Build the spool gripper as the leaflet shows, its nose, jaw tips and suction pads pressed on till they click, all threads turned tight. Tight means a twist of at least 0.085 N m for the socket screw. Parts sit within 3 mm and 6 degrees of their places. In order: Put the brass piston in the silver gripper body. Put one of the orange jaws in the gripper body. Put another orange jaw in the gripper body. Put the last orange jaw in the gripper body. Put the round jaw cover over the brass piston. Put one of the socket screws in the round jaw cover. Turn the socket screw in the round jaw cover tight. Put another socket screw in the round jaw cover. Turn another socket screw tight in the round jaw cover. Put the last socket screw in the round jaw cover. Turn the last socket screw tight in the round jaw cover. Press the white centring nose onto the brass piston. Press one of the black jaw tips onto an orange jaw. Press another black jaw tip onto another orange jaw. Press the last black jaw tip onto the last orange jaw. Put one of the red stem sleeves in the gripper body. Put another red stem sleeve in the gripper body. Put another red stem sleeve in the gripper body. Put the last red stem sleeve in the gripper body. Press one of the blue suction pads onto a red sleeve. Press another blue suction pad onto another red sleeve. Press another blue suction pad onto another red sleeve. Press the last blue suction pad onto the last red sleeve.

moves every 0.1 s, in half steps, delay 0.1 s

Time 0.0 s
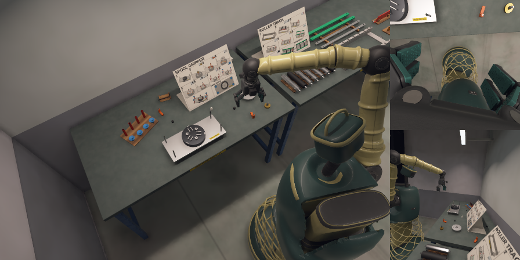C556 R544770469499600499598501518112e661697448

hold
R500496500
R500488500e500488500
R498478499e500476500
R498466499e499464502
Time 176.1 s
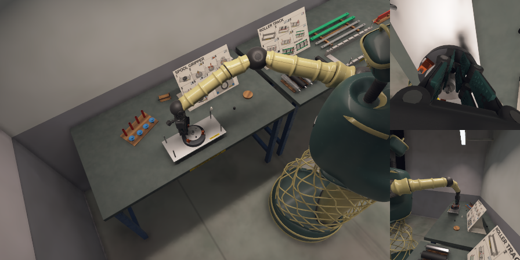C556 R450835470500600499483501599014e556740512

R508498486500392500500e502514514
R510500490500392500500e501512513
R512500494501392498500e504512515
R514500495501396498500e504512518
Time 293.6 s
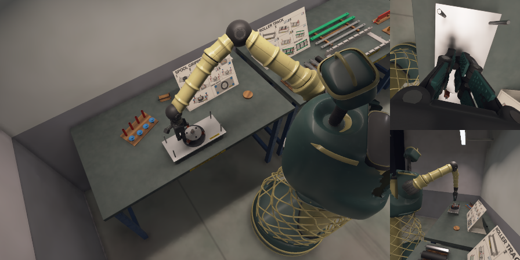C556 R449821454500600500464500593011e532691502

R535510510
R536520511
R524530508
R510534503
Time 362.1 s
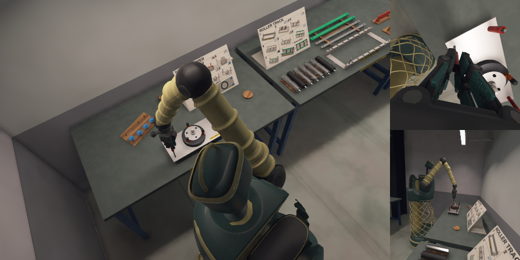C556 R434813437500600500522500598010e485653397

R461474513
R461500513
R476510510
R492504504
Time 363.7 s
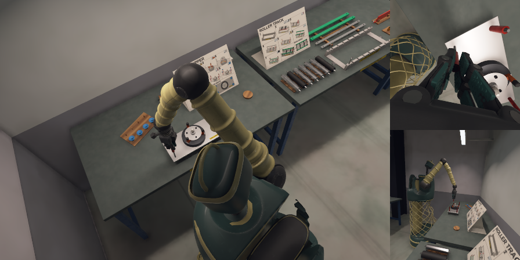C556 R435817436500600500522500598010e482655399

R498546499
R498562499
R498566499
R498560499
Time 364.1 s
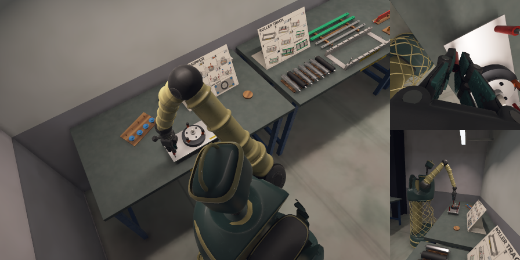C556 R435829436501600500522500597010e475662404

R498548499499500502514
R498528499
hold
R500498497502500501500
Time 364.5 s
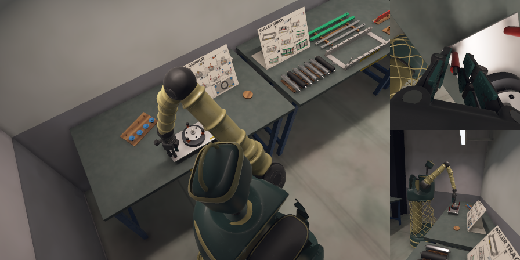C556 R435836436500600499522500597025e471666408

R501498498
hold
hold
hold
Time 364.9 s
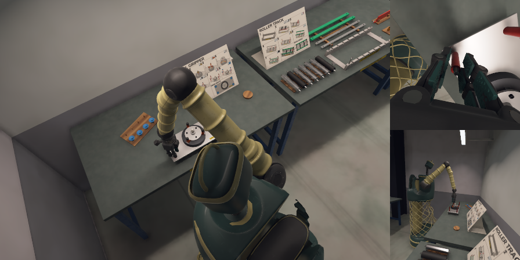C556 R435836436500600500522500597025e471666408

hold
hold
hold
R500490500
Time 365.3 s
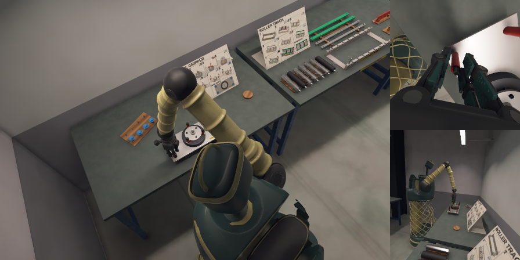C556 R435836436500600500522500597025e471666408

R500480500
R501468498
R498460503500498500529
R484448525500490500500
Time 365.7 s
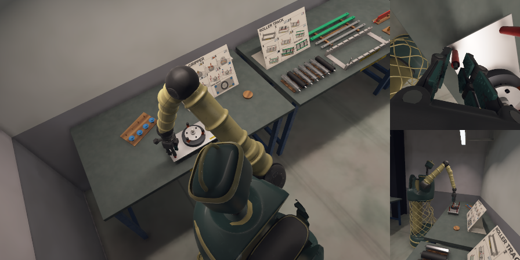C556 R435829436500600500522500598025e475662405

R468442554500480500500
R455454576498474499500
R448472588498470499500
R445488593500468500500e501532557
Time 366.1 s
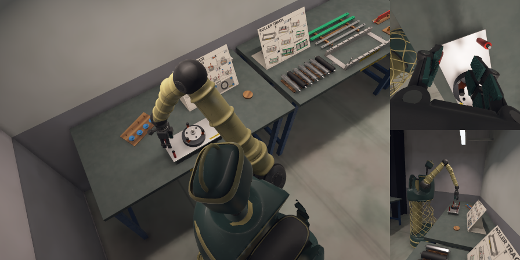C556 R426819451500600499503501600054e481661413

R445496593502468501500e494540560
R444500591503468500500
R443506592502466501500
R443514592500468500500
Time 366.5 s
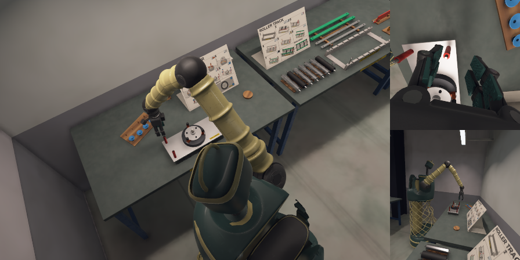C556 R414819471500600500479500598054e480671427

R445516593500468500500
R446520592502468501500
R445526589502468501500
R445534586502468501500
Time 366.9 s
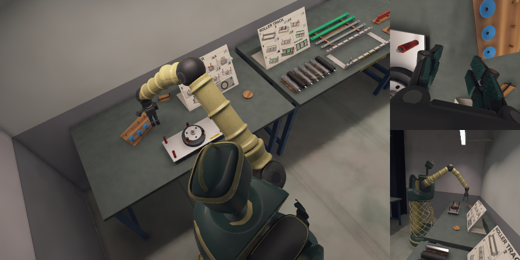C556 R404823489501600499459501591054e479682439

R446542584502468501500
R452552576502468501500
R459560564500470503500
R472558542500480503500
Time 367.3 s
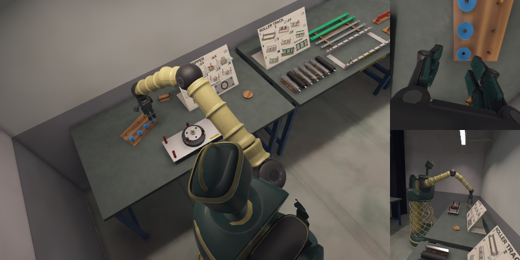C556 R394833507501600499438501579054e474702451

R486548519503492502500
R494528505503498502500
hold
hold
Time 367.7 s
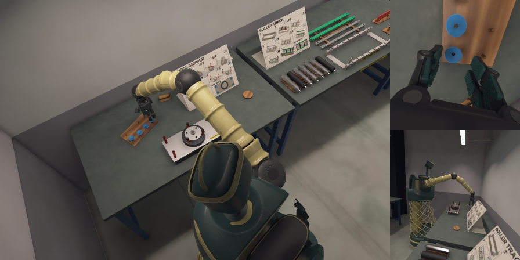C556 R391841512500600500433500575054e472714456

hold
hold
hold
R498498496
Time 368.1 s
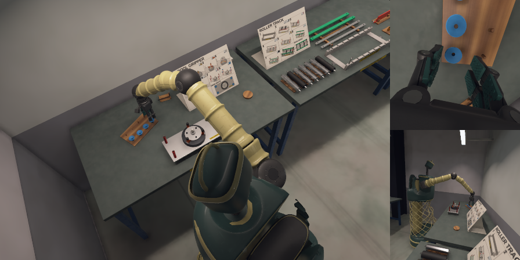C556 R391841512500600500433500575054e472714456

hold
hold
hold
R503516500
R506530499
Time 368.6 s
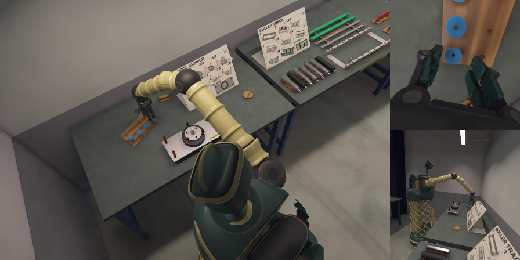C556 R391841511500600500433500575054e471714456

R506542499
R503540500
R501536498
R500530497
